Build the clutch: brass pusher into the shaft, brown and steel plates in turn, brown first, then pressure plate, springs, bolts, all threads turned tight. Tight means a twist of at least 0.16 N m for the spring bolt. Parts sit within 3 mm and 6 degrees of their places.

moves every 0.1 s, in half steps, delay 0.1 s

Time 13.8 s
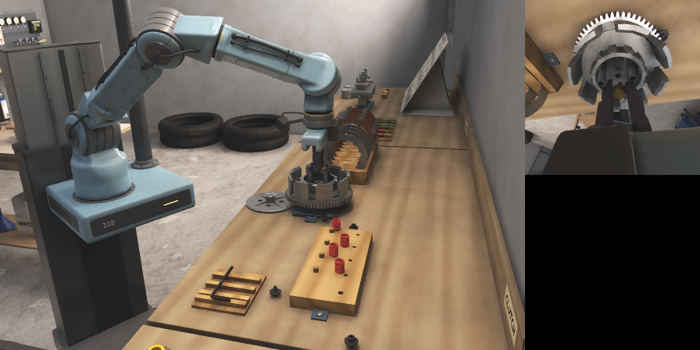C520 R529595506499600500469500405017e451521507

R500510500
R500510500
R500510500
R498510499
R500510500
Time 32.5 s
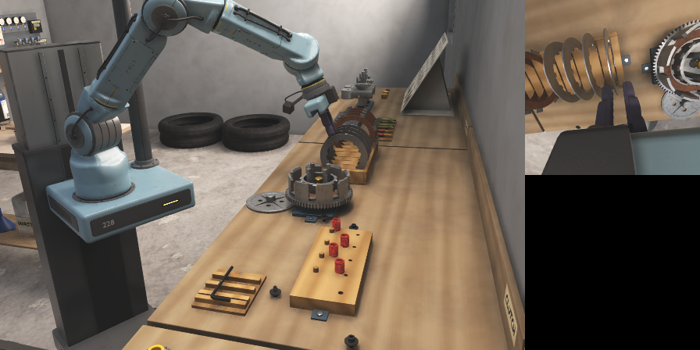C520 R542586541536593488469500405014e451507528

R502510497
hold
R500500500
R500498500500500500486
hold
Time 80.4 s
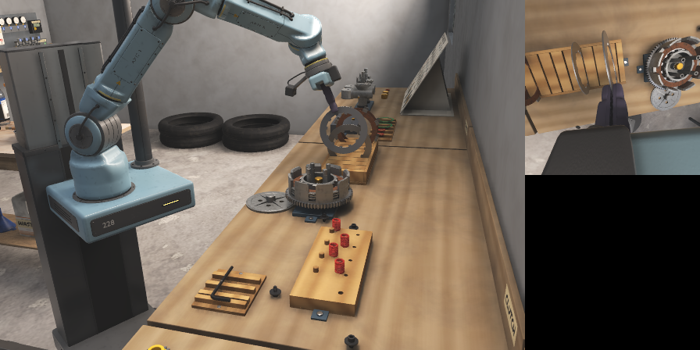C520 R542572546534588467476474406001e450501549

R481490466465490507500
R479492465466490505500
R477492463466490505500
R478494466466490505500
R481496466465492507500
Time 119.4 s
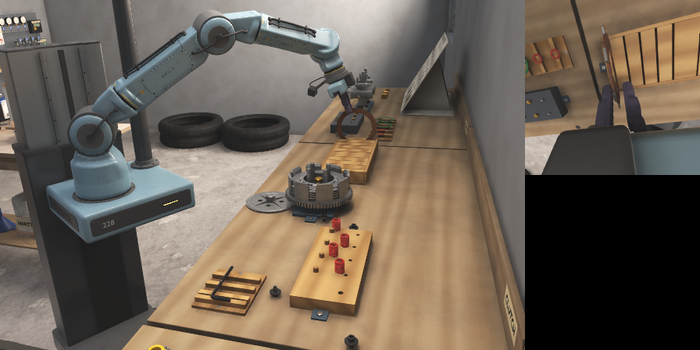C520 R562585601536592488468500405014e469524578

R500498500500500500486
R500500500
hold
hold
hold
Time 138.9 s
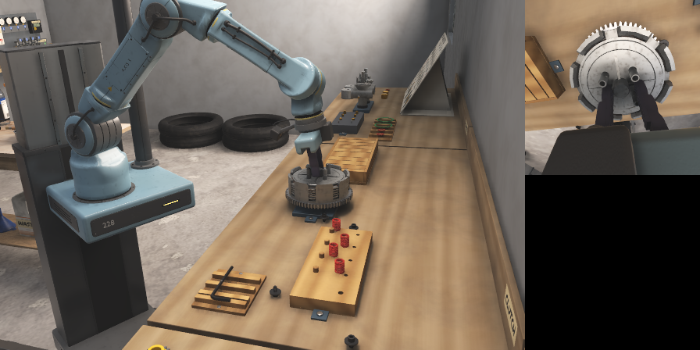C520 R529595506517598495469500405028e451508526

R501464486500500503500
R503454455501500506500
R504462424503500510493
R505474402504500511500
R507496396506500512500
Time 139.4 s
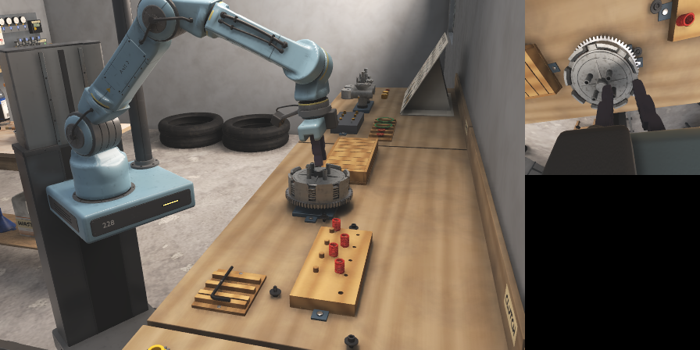C520 R530585492511599496470500405021e451512520

R505516392503502512500
R504538404502502511500
R504556421503500510500
R502558440502500507500
R501544461502500504500
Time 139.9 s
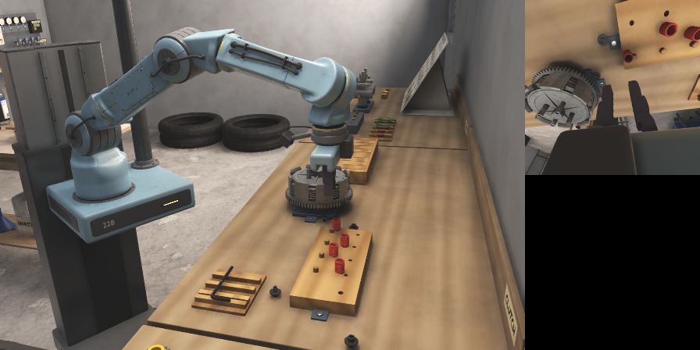C520 R531595467501600500469500405021e460533507

R501522481
R500508493
hold
R500500500
hold
R503504500
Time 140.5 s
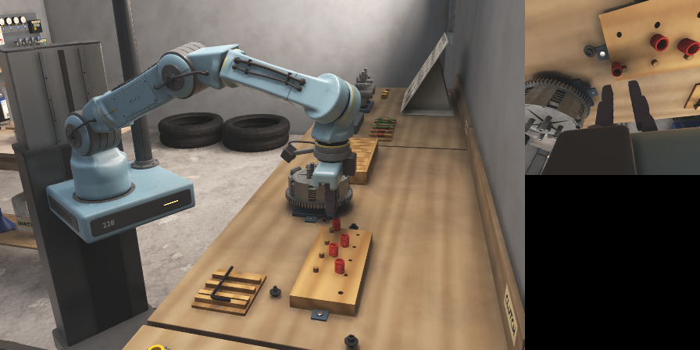C520 R531598465500600500469500405021e462537505

R504510501
R507522500
R511530498
R510530497
R504520495
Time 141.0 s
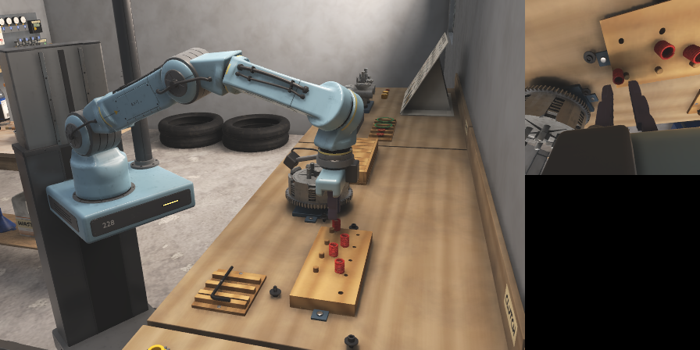C520 R533603464500600500469500405021e464542504

R500512497
hold
hold
hold
R500500500499500502489
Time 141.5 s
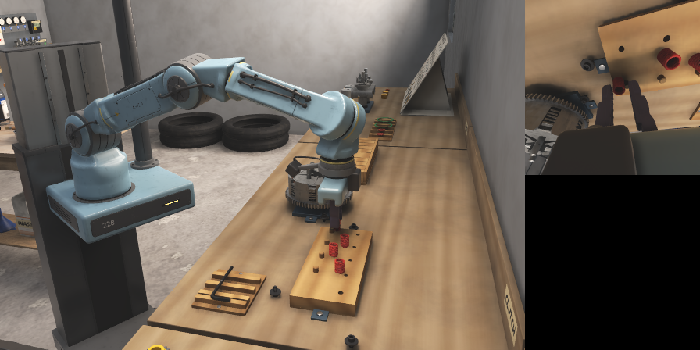C520 R533606464500600500469500405021e464543504

hold
hold
hold
hold
hold
R500500500500500500490
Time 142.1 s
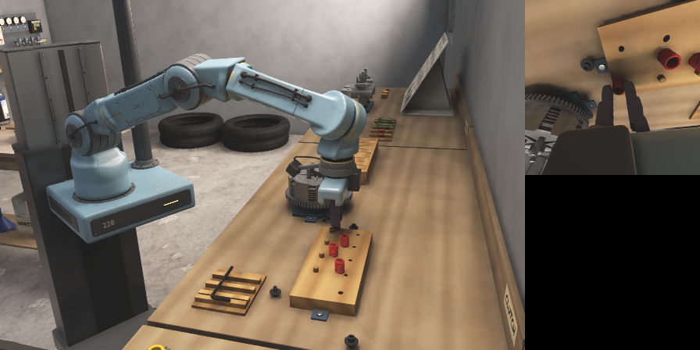C520 R533606464500600500469500405016e464543504

hold
hold
R500488500
R500474503
R501456518
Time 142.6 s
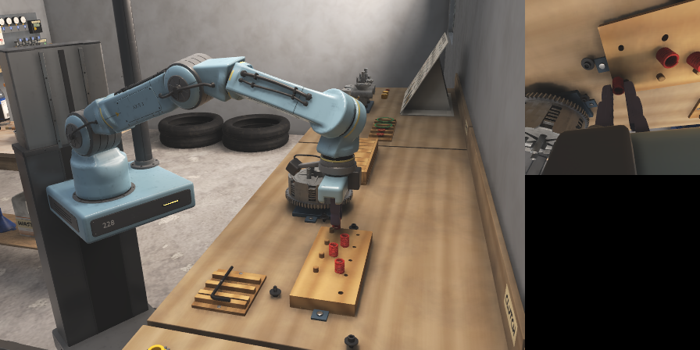C520 R533603464500600500469500405016e464542505

R501442538
R501436556
R500442567
R502450581
R503460587
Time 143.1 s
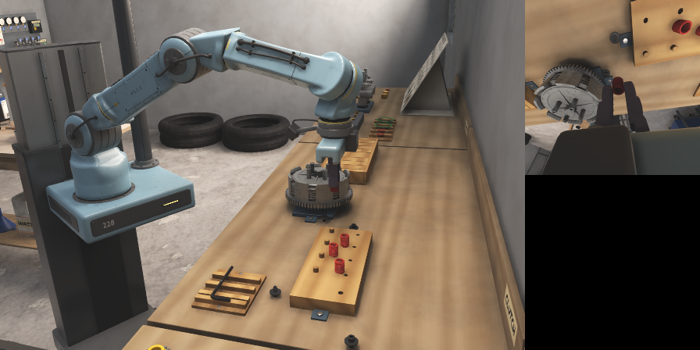C520 R534588480500600500469500405016e461527514

R503470590
R502480591
R501496586
R501510576
R501514556
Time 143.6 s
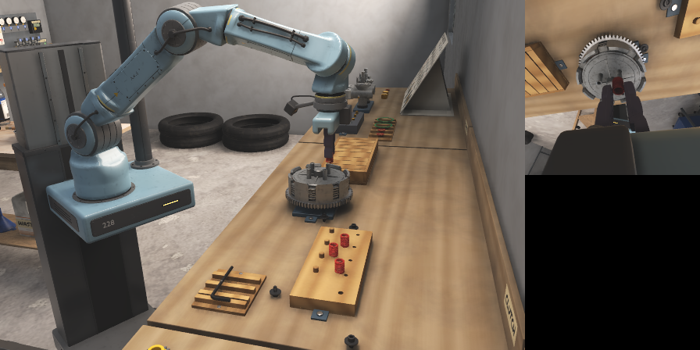C520 R534584504500600500469500405016e459516526

R502510534
R502506514
R500502503501500498500
R498500499
hold
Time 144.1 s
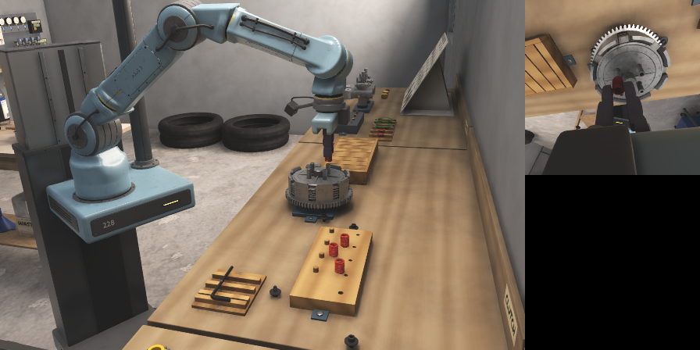C520 R534586508500600500469500405016e458515528

hold
R500504500
R499506502
R499510502
R500510500
R500512500
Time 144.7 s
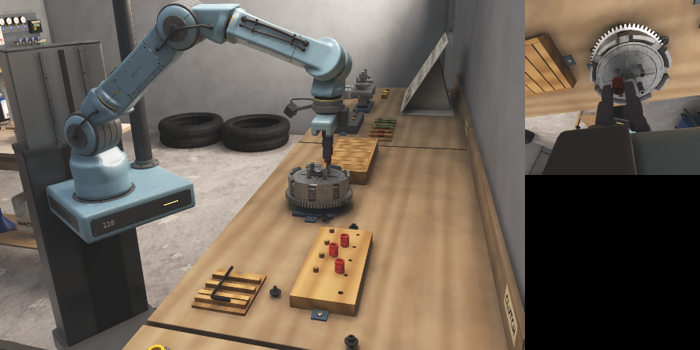C520 R534587508500600500469500405016e459515528

R500512500
R500510500
R500510500
R500512500
R500512500
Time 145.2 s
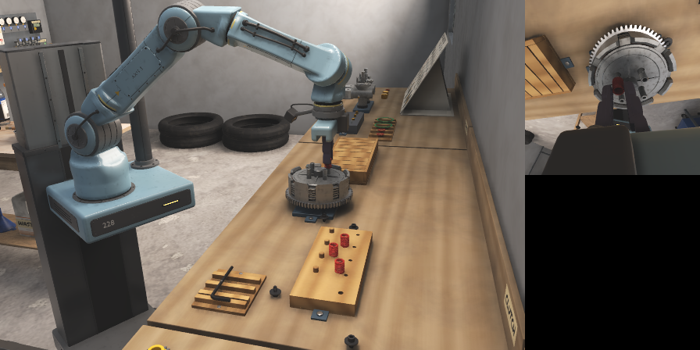C520 R534590508500600500469500405016e459516527

R500510500
R500508500
R500506500
R500506500
hold
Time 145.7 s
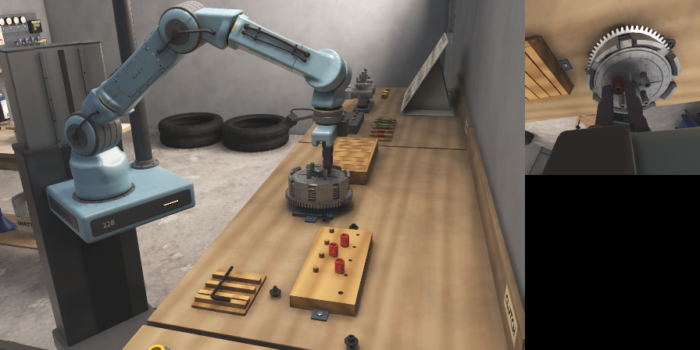C520 R534593508500600500469500405016e460517527

hold
hold
R500500500500500500510
R500500500500500500506
hold
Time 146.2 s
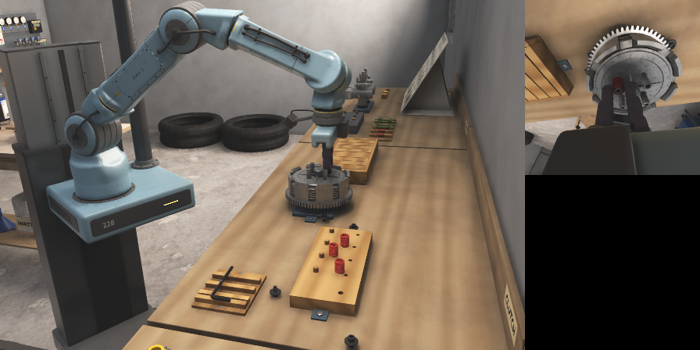C520 R534593508500600500469500405022e460517527

hold
R500492500
R502478501
R501472481498504499500
R500478443497510498500
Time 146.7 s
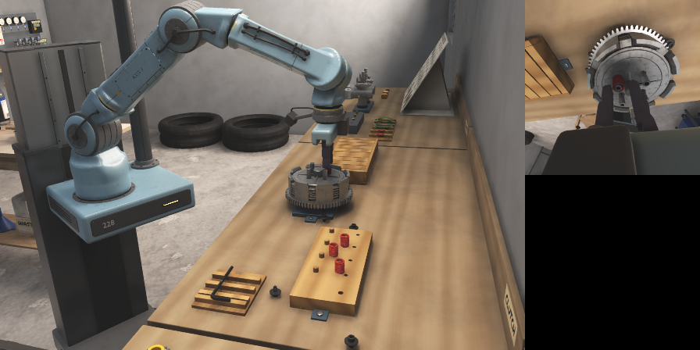C520 R535590508501600500468500405022e459516527

R501488408496516495500
R500496396496518492500
R499500390494520491500
R499504387494520491500
R500510388496520492500
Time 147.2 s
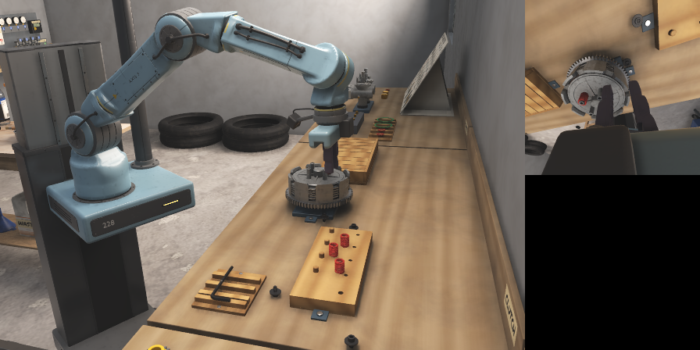C520 R534588482506600495453499412022e459523516

R500518393496520492500
R499528397496518492500
R499538407498514493500
R499540424498510496500
R501530448498506496500
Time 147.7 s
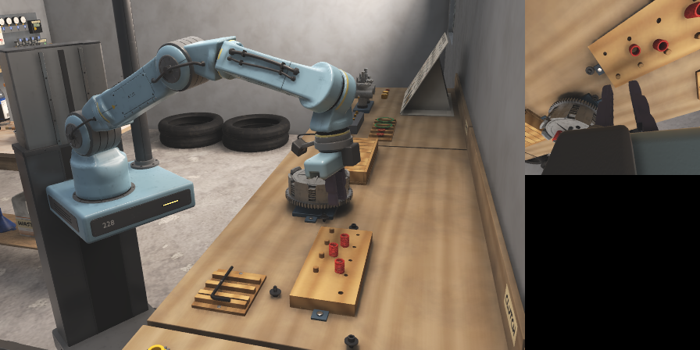C520 R534595454511599491440500420022e461539503

R500516473
hold
R500502500500502500500
R500498500
hold
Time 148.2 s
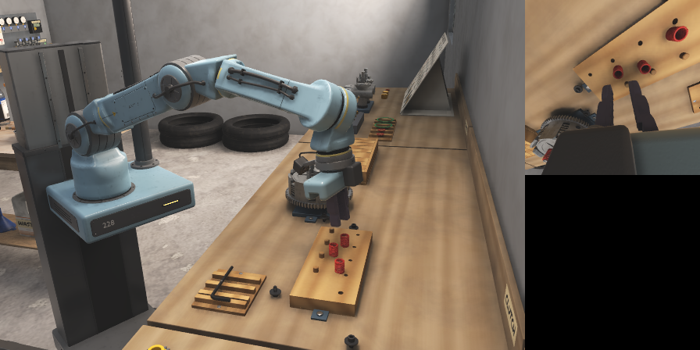C520 R534598449513599490438500422022e462543501

R500500500
R503504500
R504512498
R506522495
R508530493498500499500
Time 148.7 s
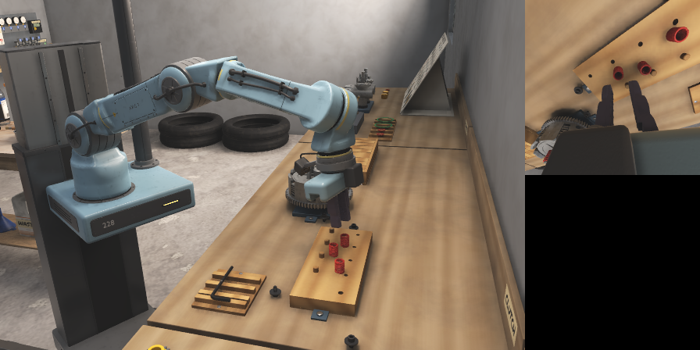C520 R535600449513599490438500422022e462545500

R506530495
R502522497
R500514497
hold
hold
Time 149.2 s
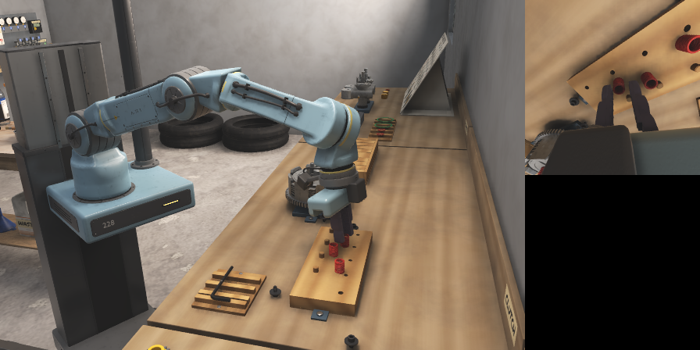C520 R536606448513599489438500422022e463548500

R500498500500500500488
hold
hold
hold
hold
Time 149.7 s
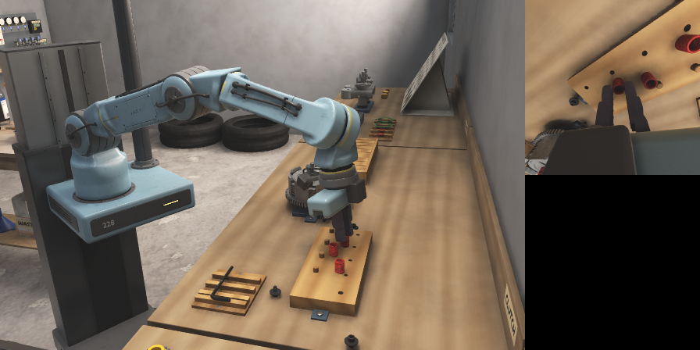C520 R536605448513599489438500422016e463548500

hold
R500486500
R499468504500498500500
R493448530500492500500
R487438558500486500500
R482434579500482500500
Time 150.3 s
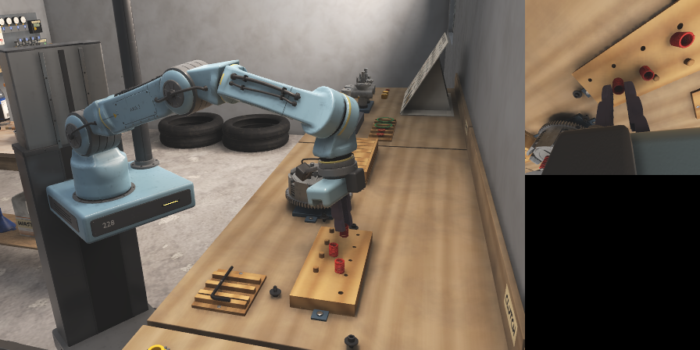C520 R535597452514599490441500419016e460536503

R479442589500480500500
R478454598502480501500e458408544
R477464602502480501500e460420545
R477474602500482500500e463430547
R477480605500482500500
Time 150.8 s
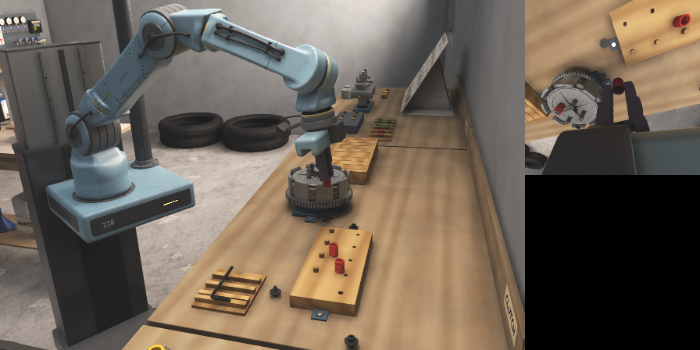C520 R529584478515599493457500410016e449512516

R477496602500484500500
R479510592500486500500
R485514568502490501500
R489510542
R496506519500498500500
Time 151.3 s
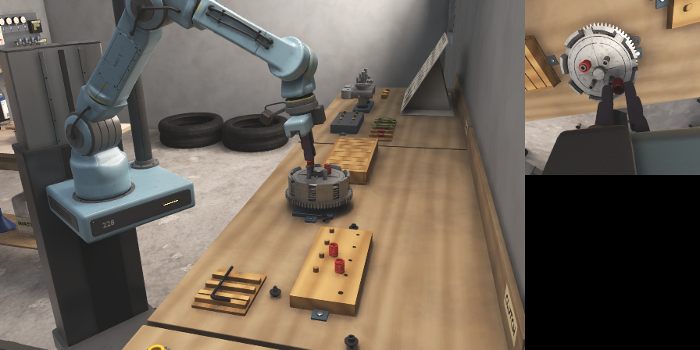C520 R523585501516599495468500405016e444503526

R501502506
hold
hold
hold
R500502500
R500506500
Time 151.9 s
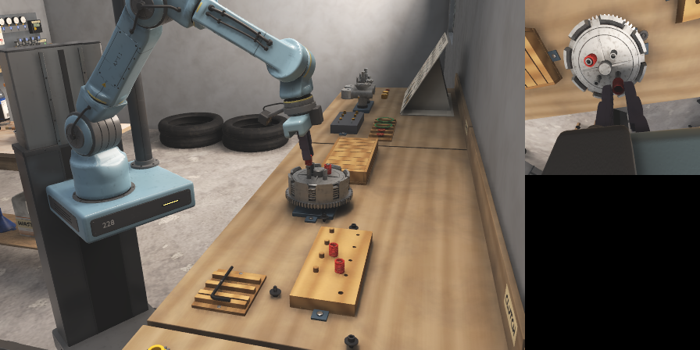C520 R523585502516599494469500405016e444502526

R500510500
R500510500
R500510500
R500510500
R500510500
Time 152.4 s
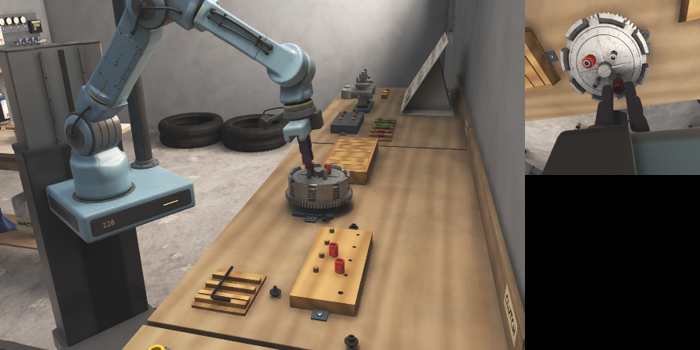C520 R523588502516599494469500405016e445503526

R500510500
R500510500
R500510500
R500510500
R500510500
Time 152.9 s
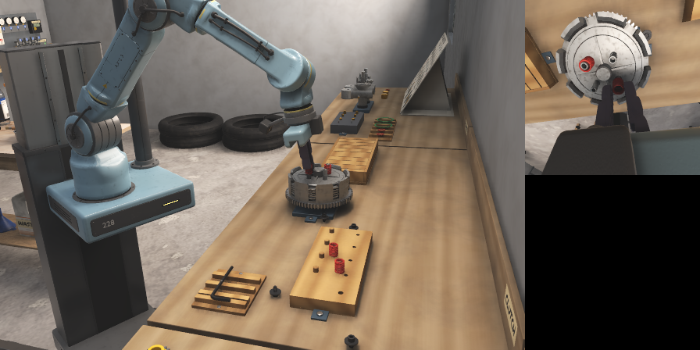C520 R523591502516599494469500405016e446504525

R500510500
R500508500
R500506500
R500504500
hold
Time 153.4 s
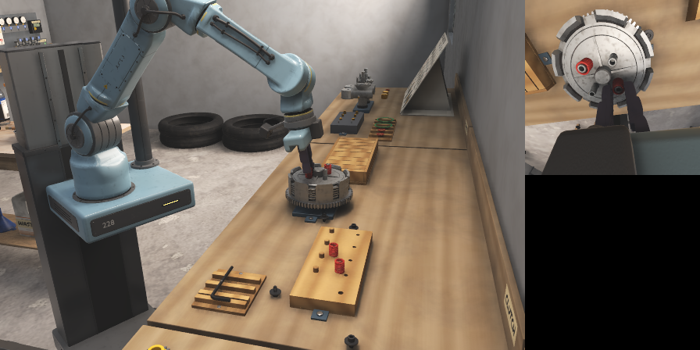C520 R523593502516599494469500405016e446505525

R500502500
hold
hold
R500500500502500501510
R500500500502500501505
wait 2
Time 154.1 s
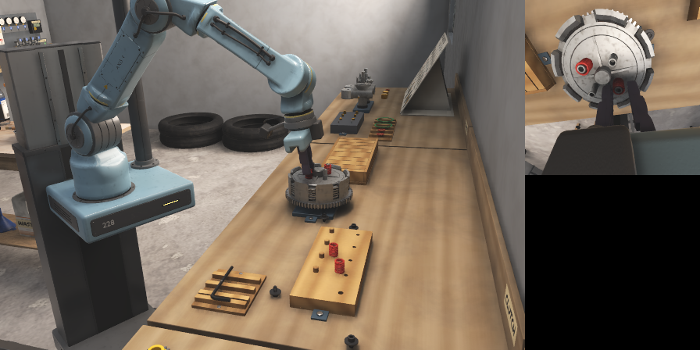C520 R523593503516599495469500405021e446505525

R500498500
R500488500
R500478497
R503474472
R507478440498500499500
R505490416
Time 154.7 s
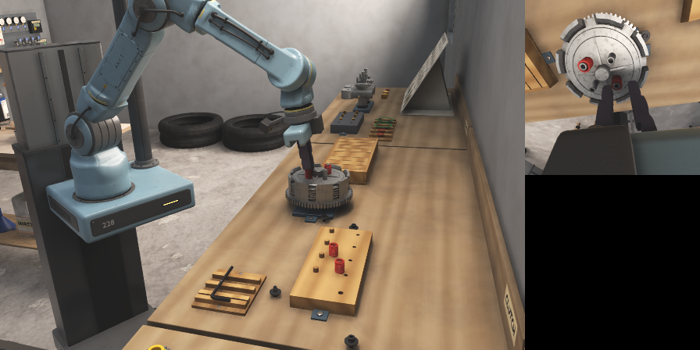C520 R524589498516599495469500405021e445505522

R506496405
R506500400501500498500
R506502400
R505504402
R507510403498500499500
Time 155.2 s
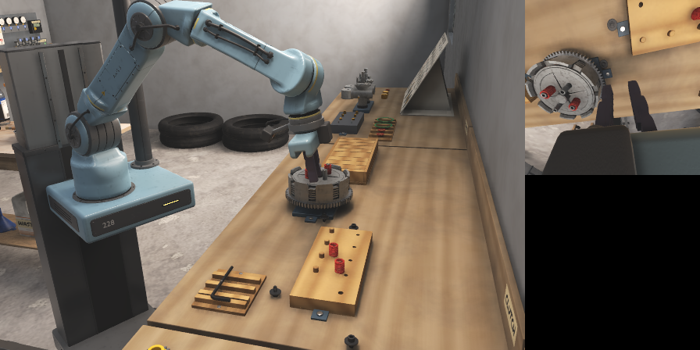C520 R525588472517598495469500405021e448516509

R507518403
R506526408
R504534414
R505536426498502499500
R503530445
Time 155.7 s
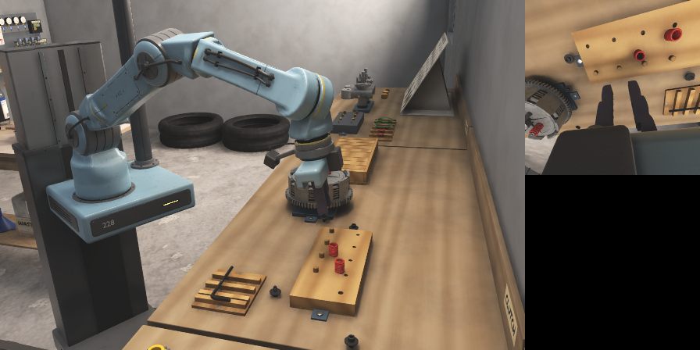C520 R527594447517598495469500405021e453535496

R502520467
R502508487
hold
hold
R503506500
